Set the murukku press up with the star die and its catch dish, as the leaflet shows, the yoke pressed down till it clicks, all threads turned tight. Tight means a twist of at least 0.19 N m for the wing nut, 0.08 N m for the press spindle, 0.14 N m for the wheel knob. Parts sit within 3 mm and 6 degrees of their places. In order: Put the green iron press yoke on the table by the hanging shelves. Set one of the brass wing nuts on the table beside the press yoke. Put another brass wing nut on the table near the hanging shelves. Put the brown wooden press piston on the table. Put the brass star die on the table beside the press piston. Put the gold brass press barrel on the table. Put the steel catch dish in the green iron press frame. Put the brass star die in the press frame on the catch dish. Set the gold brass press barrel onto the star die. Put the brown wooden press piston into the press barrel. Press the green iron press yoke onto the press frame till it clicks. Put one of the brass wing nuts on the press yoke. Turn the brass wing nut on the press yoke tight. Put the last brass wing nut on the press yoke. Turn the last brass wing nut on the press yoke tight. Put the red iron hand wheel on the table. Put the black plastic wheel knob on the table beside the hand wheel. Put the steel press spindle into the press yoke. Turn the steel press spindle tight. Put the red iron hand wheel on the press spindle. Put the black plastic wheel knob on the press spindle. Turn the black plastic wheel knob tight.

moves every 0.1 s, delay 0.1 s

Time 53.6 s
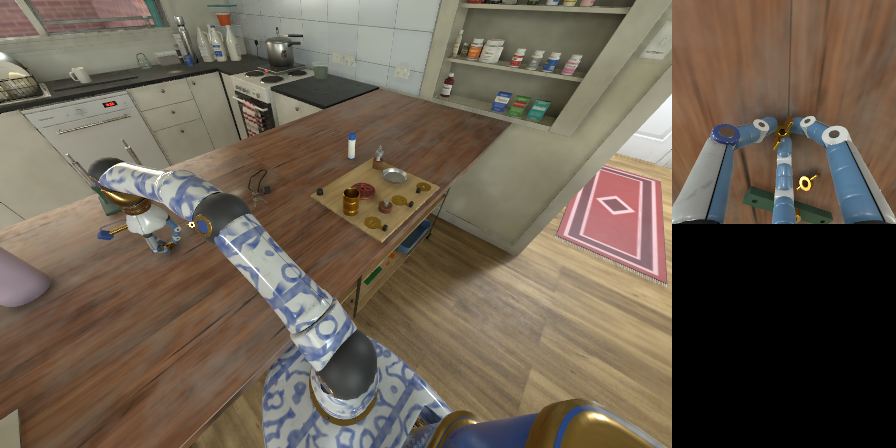C546 R371635360496600501471498596016t500482646i513508647m487508646e447573325 E454546

Rt500490500i510505499m490505500
Rt500486500i511506499m487507500
Rt500486500i509505500m486507500
Rt500489500i504503500m489506500
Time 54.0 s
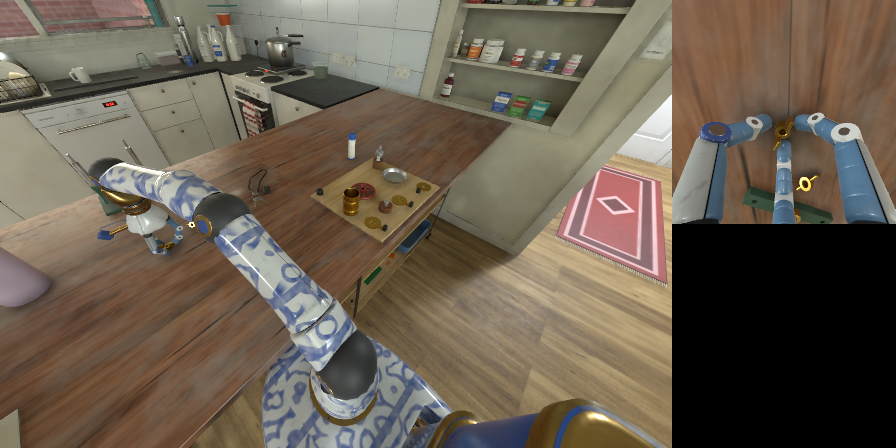C546 R371635360496600501471498596035t500473646i521512646m479512646e447573325 E454546

R500495500t500498501m495503501
R500485500t500503500i496498499m503498500
R500476500t500511498i488493496m513492497
R501473499t500516495i481489491m521488492
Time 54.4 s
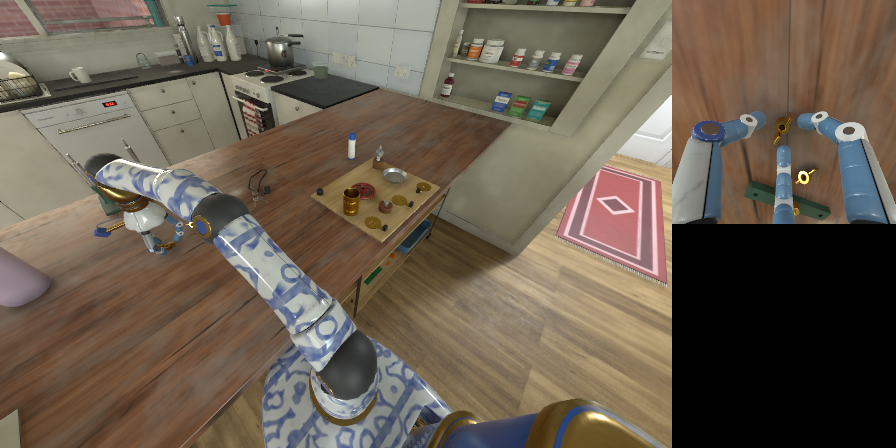C546 R371631360496600501471498596041t500470646i522513646m475514646e447573324 E454546

R501479500t500501501i504502501m500501501
R500489500
hold
Rt500498501
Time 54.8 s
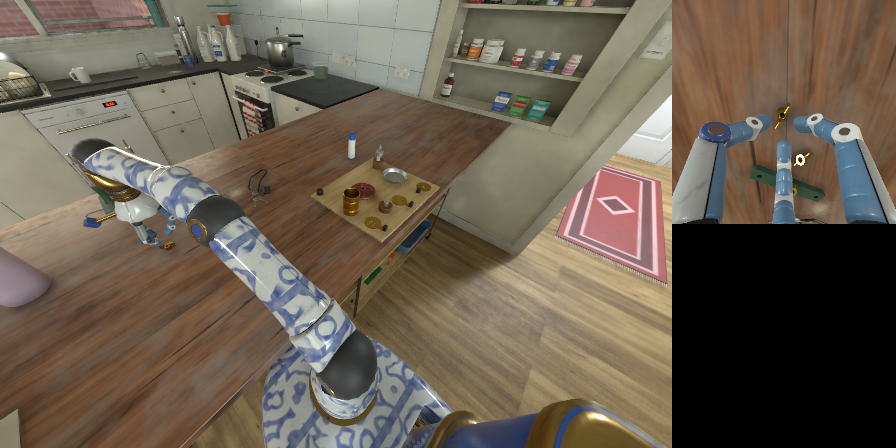C546 R371624360496600501471498596033t500474646i520512645m480512646e445574322 E454546

hold
hold
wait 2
R506489503t500502500i499499500m501499500
R514478507t500507498i492495497m508495497
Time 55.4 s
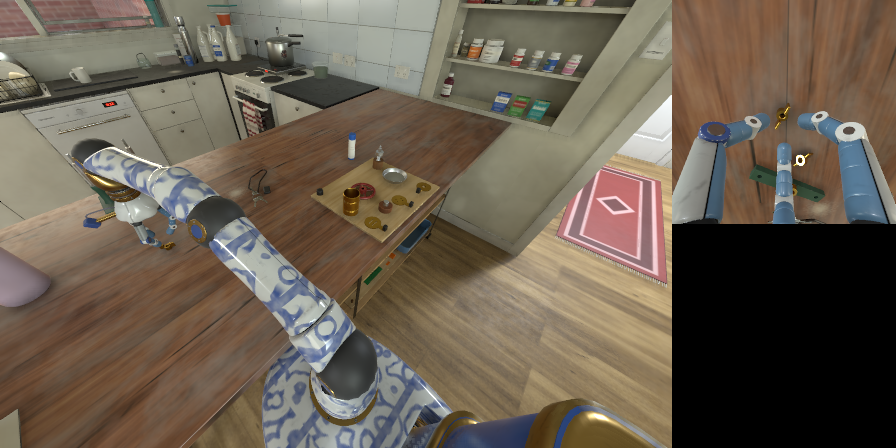C546 R372623360497600501471498596037t500473647i523513646m477514646e446573322 E454546

R529472514t500502500i498499500m502499500
R541473520t500507498i492495497m508495497e536471511
R552477524500502500500t500497501i503502502m497502502e546466511
R556481524501504501500t500497501e550465505
